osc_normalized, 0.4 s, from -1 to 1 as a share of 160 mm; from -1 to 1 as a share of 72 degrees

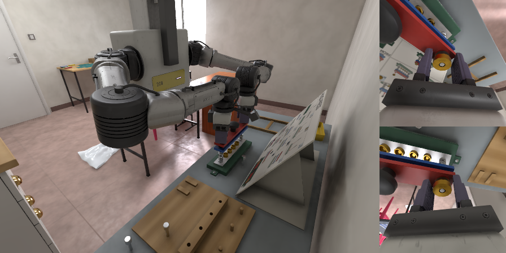R 415 -95 141, 0 0 -100, 40 -92 0, 38. L 413 90 141, 0 0 -100, -58 81 0, 38. Base. Camera 676 -587 472, -56 68 -47, 78 62 -4

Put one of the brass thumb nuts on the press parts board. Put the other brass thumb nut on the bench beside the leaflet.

[-0.002, 0.001, 0.000, -0.002, 0.001, -0.669, 0.19, 0.001, 0.000, -0.001, 0.001, 0.002, -0.668, 0.19, 0.000, 0.000, 0.000]
